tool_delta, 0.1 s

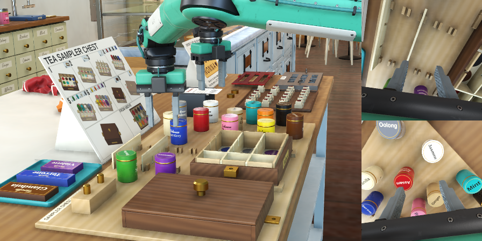R 79 314 1563, 0 100 -1, 83 0 56, 61. L -52 338 1262, 1 100 0, 99 -1 -12, 47. Base. Camera 451, -1 26 97, 100 3 0

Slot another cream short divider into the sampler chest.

L509482500501500516500 B500500500
